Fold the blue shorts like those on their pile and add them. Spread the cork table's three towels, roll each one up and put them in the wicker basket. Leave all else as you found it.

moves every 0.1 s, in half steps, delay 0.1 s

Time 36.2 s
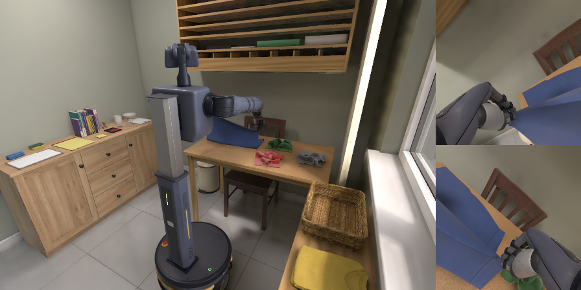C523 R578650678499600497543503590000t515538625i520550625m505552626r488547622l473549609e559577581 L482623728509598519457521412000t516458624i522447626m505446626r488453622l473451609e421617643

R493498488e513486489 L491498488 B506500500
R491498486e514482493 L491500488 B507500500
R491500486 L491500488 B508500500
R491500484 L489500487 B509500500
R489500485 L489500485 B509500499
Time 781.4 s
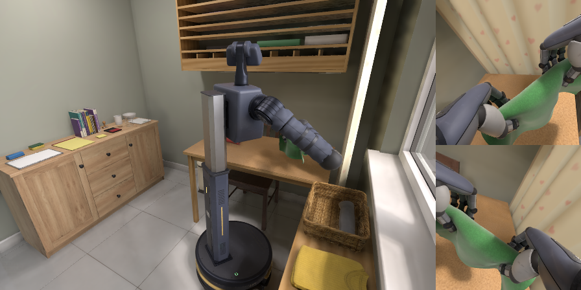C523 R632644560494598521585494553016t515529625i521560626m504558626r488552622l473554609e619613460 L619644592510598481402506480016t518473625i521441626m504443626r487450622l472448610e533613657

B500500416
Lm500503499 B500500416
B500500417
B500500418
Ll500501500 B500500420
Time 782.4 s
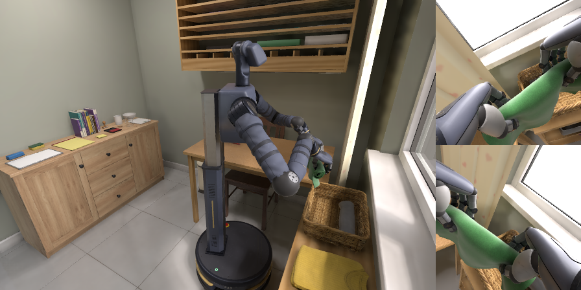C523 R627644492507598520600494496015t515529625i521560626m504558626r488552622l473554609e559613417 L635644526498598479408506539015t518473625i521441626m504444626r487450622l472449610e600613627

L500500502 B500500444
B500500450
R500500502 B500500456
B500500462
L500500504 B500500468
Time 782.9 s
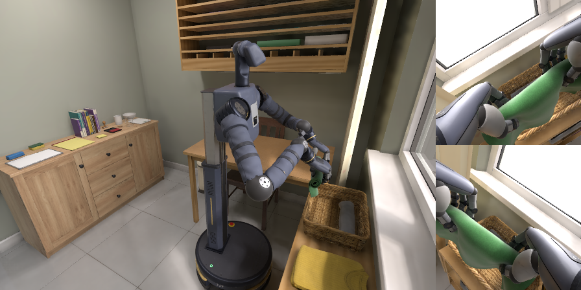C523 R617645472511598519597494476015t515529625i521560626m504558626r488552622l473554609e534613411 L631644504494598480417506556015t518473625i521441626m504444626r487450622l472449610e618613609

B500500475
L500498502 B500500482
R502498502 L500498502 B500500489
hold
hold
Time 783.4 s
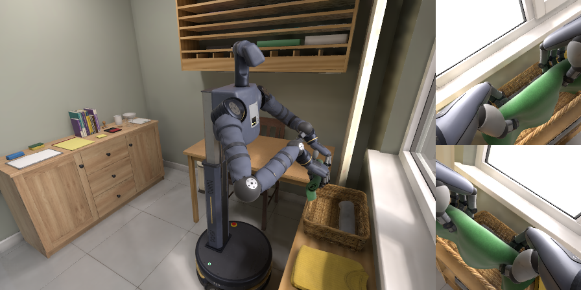C523 R612644465512598518595494469015t515529625i521560626m504558626r488552622l473554609e524613410 L628644496492598480421506562015t518472625i521441626m504444626r487450622l472449610e624613600

B500500500
hold
hold
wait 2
R507504490498500498500 L509504488498500498500
R515508477498502494500 L519508477498502494500
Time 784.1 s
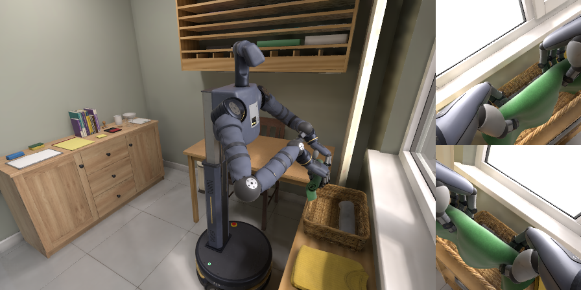C523 R612644465512598518595494469015t515529625i521560626m504558626r488552622l473554609e524613411 L628644496492598480421506562015t518472625i521441626m504444626r487450622l472449610e624613600

R519512471498502492500 L521512471498502492500
R519514473496502492500 L521512473496502492500
R519516475496502492500 L521514475496502492500
R519516479496502494500 L521516479496502492500
R519516481496502492500 L521518481496500492500
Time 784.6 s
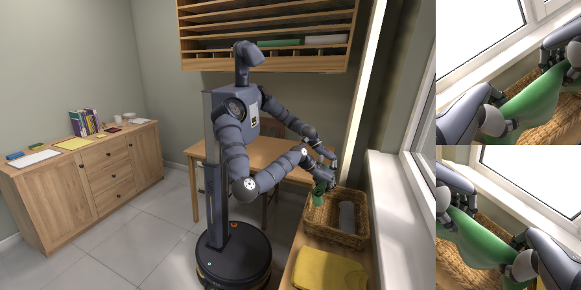C523 R618648459518597514594487468015t515529625i521560626m504558626r488552622l473554609e521614410 L634648489498597478423513563015t518472625i521441626m504444626r487450622l472449610e624616596

R519520483496502492500 L521520483496500492500
R519524483496500492500 L519522485496500492500
R521526485496500490500 L521526487496500492500
R521528487496500490500 L521530489494500490500
R521532489496500490500 L521532489494500490500
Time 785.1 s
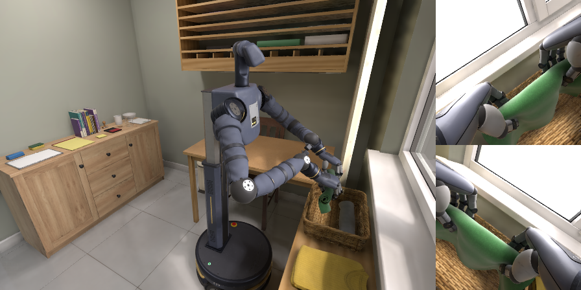C523 R623654454525596510593479468015t515529625i521560626m504558626r488552622l473554609e521616412 L640654484504596474424520562015t517472625i521441626m504444626r487450622l472449610e622618593

R519534489494500490500 L520534491494500490500
R519534489494500490500 L520534491494500490500e490512497
R518536491496500490500e499516514 L518536491496500490500
R516536491496500490500e499516514 L518534491496500490500
R514534491496502490500e497518516 L514534493496500490500
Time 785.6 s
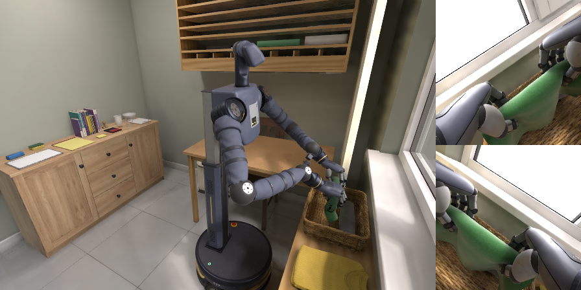C523 R629663451533594506590470470015t515529625i521560626m504558626r488552622l473554609e520621416 L646663481513594469427530561015t517472625i521441626m504444626r487450622l472449610e619622592

R512532493496502490500 L514532493494500490500
R512530493496500490500 L512532495494500492500
R510532494496500492500 L512532495496500492500
R510534494496500492500 L510534496496500492500
R508532496496500492500 L508532496496500492500
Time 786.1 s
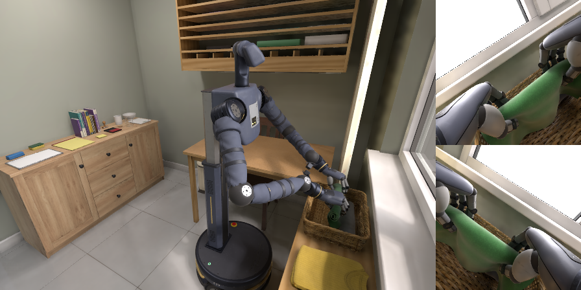C523 R633672449541591502588461471015t515529625i521560626m504558626r488552622l473554609e519626420 L650672479520591465430539560015t517472625i521441626m504444626r487450622l472449610e614627590

R504518498 L504520498
hold
hold
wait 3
L502498502
hold
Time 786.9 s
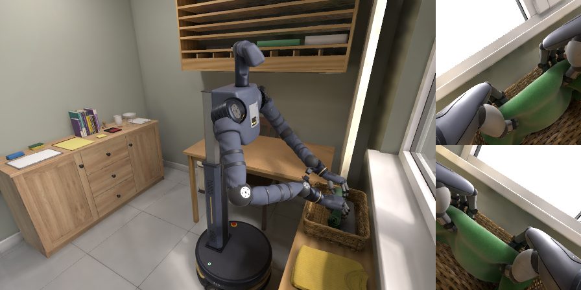C523 R634676448544590500586458472015t515529625i521560626m504558626r488552622l473554609e519628424 L651676478523590463431542559015t517472625i521441626m504444626r487450622l472449610e611630589

hold
hold
R498508500500500502500 L498508502
R496518500500500504500 L494518502502500502500
R494520502502500506500 L492520504504500506500
R492520504504500506500 L494518504504500508500
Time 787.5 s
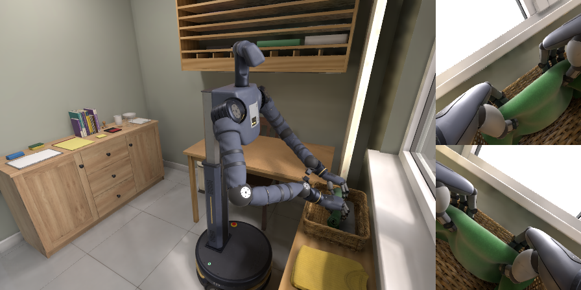C523 R634678448543590500587459472015t515529625i521560626m504558626r488552622l473554609e519629424 L651678478523590463431541559015t517472625i521441626m504444626r487450622l472449610e611630589

R490516504504500508500 L494516506504500510500
R488516505507500512500 L490516506507500512500
R492514502507502512500 L490516506507500512500
R492514502507502512500 L492516504507500512500
R492514504507500514500 L494512504507500512500e518486495
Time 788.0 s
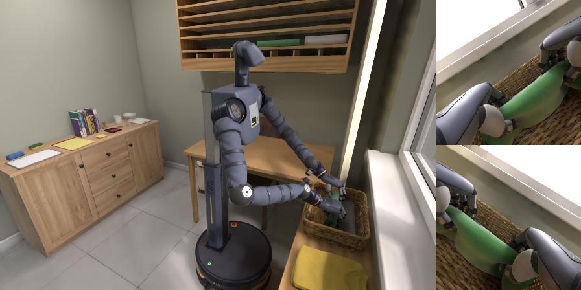C523 R631683450535594505590468470015t515529625i521560626m504558626r488552622l473554609e520628423 L648683480514594468427531561015t517472625i521441626m504444626r487450622l472449610e612629589

R492514502507500514500 L494512504507500512500
R494512502507500512500 L494512504507500512500
R492512502507500512500e513486489 L494512504507500512500
R496512500507500512500 L496512502507500514500i500504499r500501500
R498514500507500514500 L498512500507500514500
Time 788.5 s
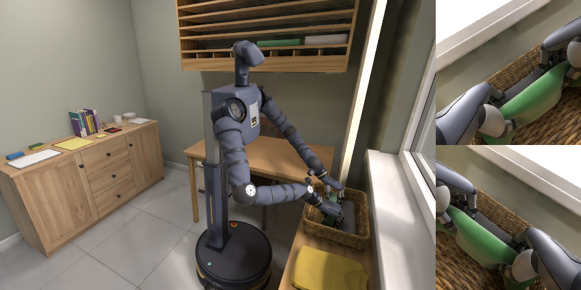C523 R629687451524596511593481468015t515529625i521560626m504558626r488552622l473554609e523625421 L646687481503596474424520562015t516472625i521441626m504445626r487450622l472449610e616626587

R500514500507500514500 L500514500509500512500
R502514500507500512500 L502514500509500512500
R504514498507500512500 L504512498507500512500
R504512498507500512500 L504514500507500512500
R504506498 L504508500
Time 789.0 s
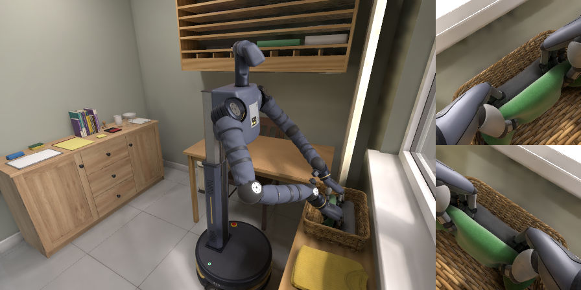C523 R629691451513598517594494467015t515529625i521560625m504558626r488552622l473554609e528623420 L646691481492598480423506563015t516473625i521442626m504445626r487450622l472449610e619624583

hold
hold
hold
R500502498t500502499i500501500m500502500r499503501l499503501 L502500500t499497499i500500499m500499500r500497500l499497501
R502502498t499491500i500513501m500514501r499513502l497514503 L504502498t498508500i500487501m500487501r499485502l497484503
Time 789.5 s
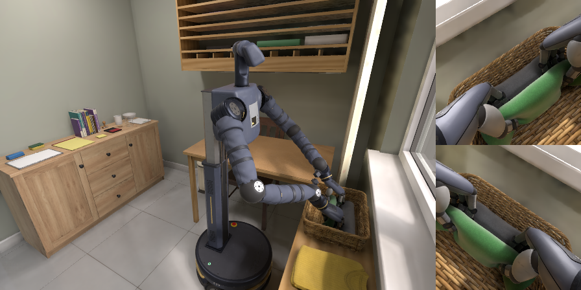C523 R629692451510598519594497467015t515529625i521560625m504558625r488552622l473554609e530622420 L646692481489598482423503563015t516473625i521442626m504445626r487450622l472449610e620623582

R502502498498500500500t499479500i500524501m500522501r499531501l499526502 L504502498t499520500i500476501m500475501r499468501l498470502
R504502498t499476500i500521500m501524500r500533499l501527499 L504502498498500498500t499523499i500474499m500473499r499467500l501466498
R504502500500500498500t500481499i500517499r501523498l501519497 Lt500518499i500481498r501478498
R504500500t500491499i500509499m500512499r501510498l502510497 L502500498t500508499m500488499r502490498l503489497
R502500498500500498500t500498499m500506499r501504499l501508498 L502500498t500502500r501494499l502495498
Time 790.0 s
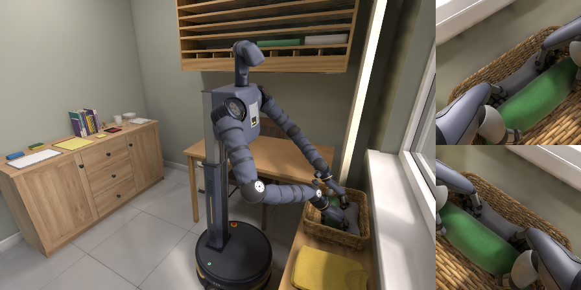C523 R630692450510598518594496467064t515505625i521585626m504584626r487587622l472584611e530622420 L647692481490598481423504563065t515495625i521414626m504416626r486415623l471412610e619624582

R504500498l500507498 L502500498500500498500l501497499
Rr500501500 L502502498
R502502500 L502502498
R502502498498500498500 L504502498
hold
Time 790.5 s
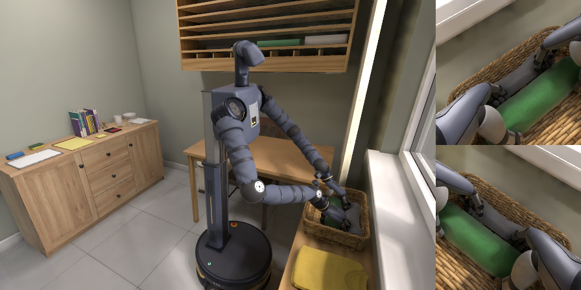C523 R631693450511598518594495467071t515504624i521590626m504590625r488591622l472592608e530623421 L648693480491598481423505563072t515497625i521410625m503410626r487409622l473408608e619624581

R502500500 L502500500498500498500
R502500500
R502500500500500498500
L500500500500500498500
R500500500498500498500
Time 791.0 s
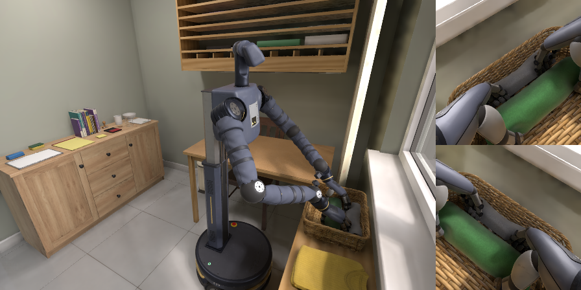C523 R631693450513598517594494467071t515504624i521590626m504590625r488591622l472592608e530623421 L648693480492598480423506563072t515497625i521410625m503410626r487409622l473408608e619624581

R500498500498500496500 L500500498498500498500
L500498500498500496500
R500498500498500498500 L500498500498500496500
R500496500498500496500 L500496500498500496500
R500494500498500496500 L500494500498500496500
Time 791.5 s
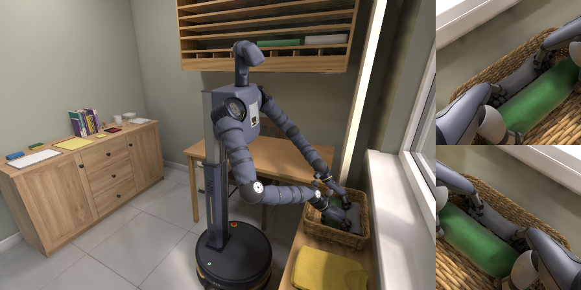C523 R631692450515598516594491467071t515504624i521590626m504590625r488591622l472592608e529624421 L648692480495598479423509563072t515497625i521410625m503410626r487409622l473408608e618625582

R498492500498500496500 L500492500498500496500
R498492500498500496500 L500490500498500496500
R500494500
R500498500
hold
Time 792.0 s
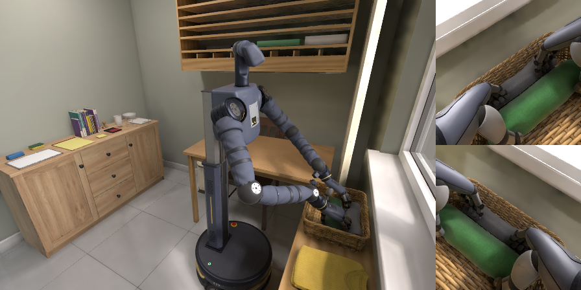C523 R631691450518597514594487467071t515504624i521590626m504590625r488591622l472592608e528624421 L649690480498597477423513563072t515497625i521410625m503410626r487409622l473407608e617625583

hold
hold
hold
L498500500
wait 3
R500490500t500492500i500508500m500508500r500507500l500506497 L500490500t500508500i500492500m501491500r500492500l500494497
R500480500r500508500l500507497 L498480500
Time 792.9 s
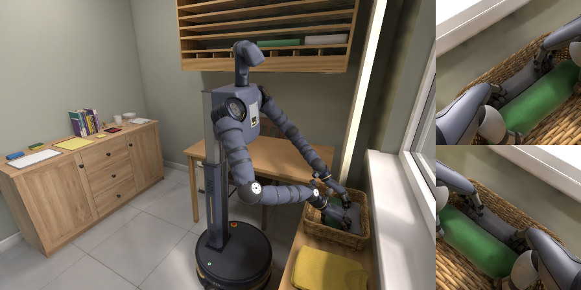C523 R631691450518597514594487467071t515504624i521590626m504590625r488591622l472592608e528624421 L648691480498597477423513563072t515497625i521410625m503410626r487409622l473407608e617625583

R500472500 L500474500
R500470500 L500472500e514486507
R500466502m500501500e501484482 L500466500
R498462500 L498462502
R496458502500500502500 L496458502500500502500
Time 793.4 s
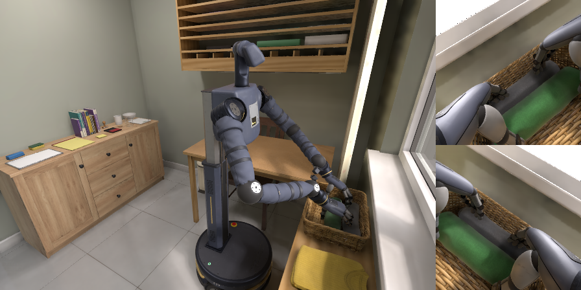C523 R631683450518597514594487467087t514495624i521598626m504598625r488599622l472599605e528622418 L648683480498597477423513563088t515505625i521402625m504401626r487402622l473405607e620623585

R494454504502500504500 L494454502502500504500
R490454504 L490452506
R486454507 L484454509
R479452513502498504500 L479452511502502504500
R473452515 L475452515
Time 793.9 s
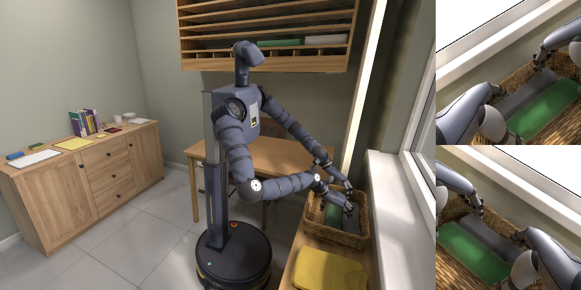C523 R629671451517598515594489467088t514495624i521598626m504598625r488599622l472599605e527617414 L646671481496598478423511563088t515505625i521402625m504401626r487402622l473405607e623619588

R471456517 L471456515e509482518
R469462518502500504500 L469464518502500504500
R467468518 L467468518
R467474518e487490489 L467474520
R465478522500500502500e488492491 L465476520500500502500
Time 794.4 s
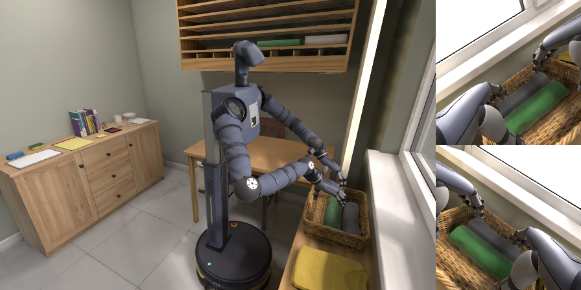C523 R621660455514598516594492468088t514495624i521598626m504598625r488599622l472599605e523614411 L638660486493598480423508563088t515505625i521402625m504401626r487402622l473405607e625615592

R463480522e486494493 L461480520
R459484522502500502500 L459484522502500502500
R459488522 L459488522
R475492513 L475492513
hold
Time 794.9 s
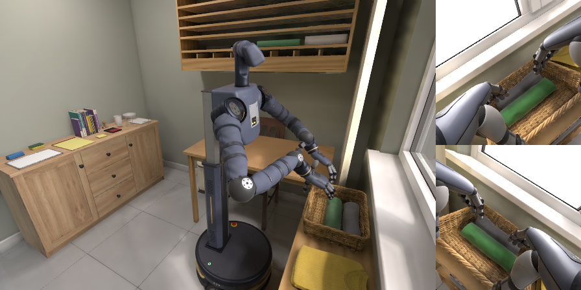C523 R610655461513598517594494467088t514495624i521598626m504598625r488599622l472599605e518613409 L627655491492598480423506563088t515505625i521402625m504401626r487402622l473405607e623616597

hold
hold
hold
hold
B497500499
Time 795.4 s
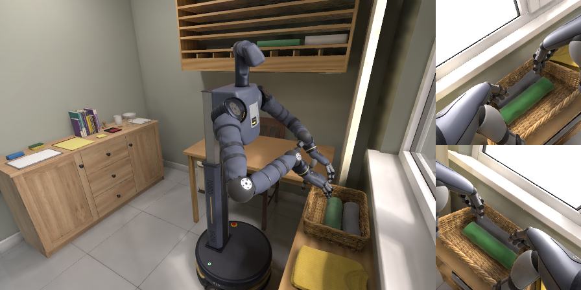C523 R610655462512598517594494467088t514495624i521598626m504598625r488599622l472599605e518613409 L626655492492598481423506563088t515505625i521402625m504401626r487402622l473405607e623616597

B490500495
B479500490
B467500485
R492496504 B457501481
B449501477
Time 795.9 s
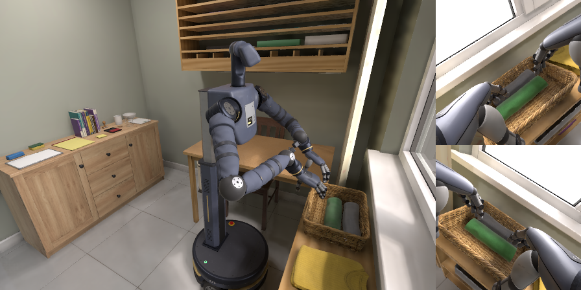C523 R601655463512598517594494465088t514495624i521598626m504598625r488599622l472599605e507613413 L618655493491598481424506565088t515505625i521402625m504401626r487402622l473405607e617616599

B443501475
B438502473
B435502470
R496498500 B434502471
B435502472
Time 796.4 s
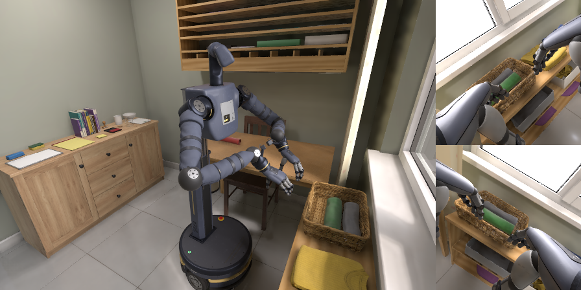C523 R566655472514598516590494456088t514495624i521598626m504598625r488599622l472599605e468613431 L586655499490598482431506572088t515505625i521402625m504401626r487402622l473405607e596616605

L500500500 B439502473
B444501477
B451501480
B460501482
R504502500 B471501487
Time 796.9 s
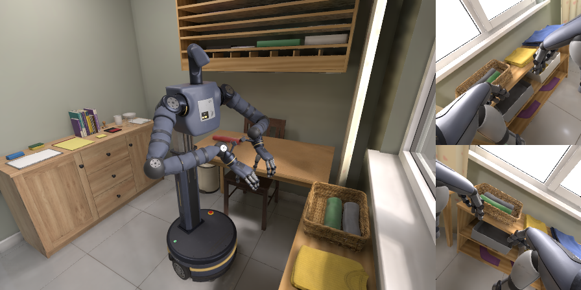C523 R531655484516598514585493447088t514495624i521598626m504598625r488599622l472599605e431613453 L555655510488598483439506579088t515505625i521402625m504401626r487402622l473405607e575616613

L504502498 B482500493
B492500498
B499500502
B501500508
B500500514
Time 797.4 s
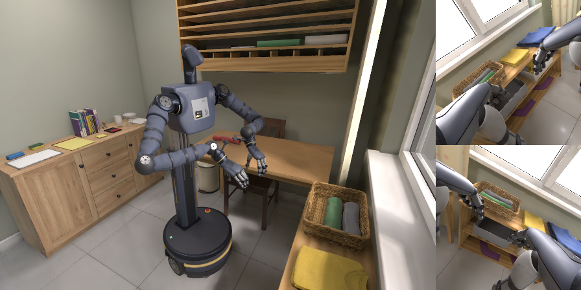C523 R523655489516598514584494445088t514495624i521598626m504598625r488599622l472599605e421613459 L547655513488598483441506580088t515505625i521402625m504401626r487402622l473405607e569616616

B500500521
B500500527
L502500502 B500500533
R504500500 B500500538
B500500543
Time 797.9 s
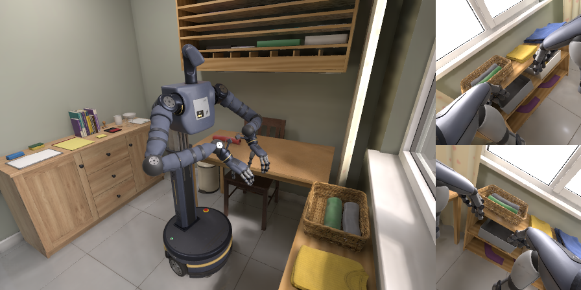C523 R531655495515598515588494453088t514495624i521598626m504598625r488599622l472599605e432613457 L552655522489598482434506575088t515505625i521402625m504401626r487402622l473405607e566616626

B500500549
B500500554
L500500502 B500500558
L500500502 B500500562
B500500567
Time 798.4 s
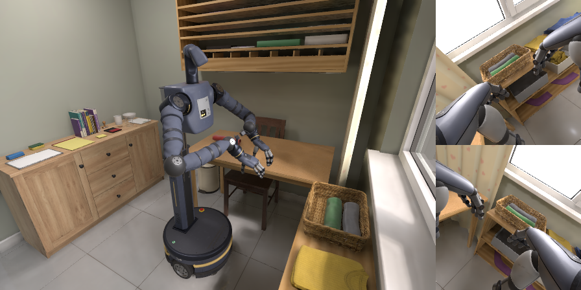C523 R546655511512598518595494470088t514495624i521598626m504598625r488599622l472599605e456613455 L562655541493598480421506561088t515505625i521402625m504401626r487402622l473405607e555616647

R500500502 B500500571
B500500574
L500500502 B500500576
L500500502500498500500 B500500579
B500500581
